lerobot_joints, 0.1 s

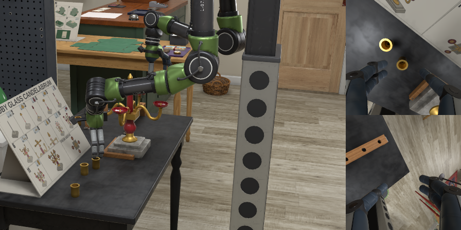R joints 20 -18 121 12 -103 97, 305 -349 961, -22 -42 -88, -35 -81 47, 65, tips 0 -42 146, 12 40 147, -12 40 147. L joints 4 -10 88 40 -65 101, 410 179 810, -1 0 -100, 49 -87 0, 65, tips 0 42 145, 12 -40 147, -12 -40 147. Torso joints 778. Base. Camera -165 1730 1491, 19 -93 -32, -98 -21 3
{"right_j1.pos": 20.2, "right_j2.pos": -17.7, "right_j3.pos": 120.8, "right_j4.pos": 12.1, "right_j5.pos": -103.2, "right_j6.pos": 97.2, "right_grip.pos": 51, "right_thumb_x.pos": 0.0, "right_thumb_y.pos": -41.6, "right_thumb_z.pos": 145.6, "right_index_x.pos": 11.5, "right_index_y.pos": 40.4, "right_index_z.pos": 146.5, "right_middle_x.pos": -11.5, "right_middle_y.pos": 40.4, "right_middle_z.pos": 146.5, "left_j1.pos": 4.1, "left_j2.pos": -10.2, "left_j3.pos": 87.7, "left_j4.pos": 40.3, "left_j5.pos": -64.8, "left_j6.pos": 101.5, "left_grip.pos": 51, "left_thumb_x.pos": 0.0, "left_thumb_y.pos": 41.7, "left_thumb_z.pos": 145.3, "left_index_x.pos": 11.5, "left_index_y.pos": -40.4, "left_index_z.pos": 146.7, "left_middle_x.pos": -11.5, "left_middle_y.pos": -40.3, "left_middle_z.pos": 146.7, "t1.pos": 777.5, "forward.pos": 0.0, "left.pos": 0.0, "turn_left.pos": 0.0}

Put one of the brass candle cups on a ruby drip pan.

{"right_j1.pos": 20.2, "right_j2.pos": -17.7, "right_j3.pos": 120.8, "right_j4.pos": 12.0, "right_j5.pos": -103.2, "right_j6.pos": 97.2, "right_grip.pos": 52, "right_thumb_x.pos": 0.0, "right_thumb_y.pos": -42.3, "right_thumb_z.pos": 145.5, "right_index_x.pos": 11.5, "right_index_y.pos": 40.7, "right_index_z.pos": 146.5, "right_middle_x.pos": -11.5, "right_middle_y.pos": 40.7, "right_middle_z.pos": 146.6, "left_j1.pos": 4.0, "left_j2.pos": -10.1, "left_j3.pos": 86.0, "left_j4.pos": 40.6, "left_j5.pos": -62.7, "left_j6.pos": 100.7, "left_grip.pos": 52, "left_thumb_x.pos": 0.0, "left_thumb_y.pos": 41.2, "left_thumb_z.pos": 145.3, "left_index_x.pos": 11.5, "left_index_y.pos": -40.3, "left_index_z.pos": 146.7, "left_middle_x.pos": -11.5, "left_middle_y.pos": -40.2, "left_middle_z.pos": 146.6, "t1.pos": 777.5, "forward.pos": -0.2, "left.pos": 0.1, "turn_left.pos": 0.0}
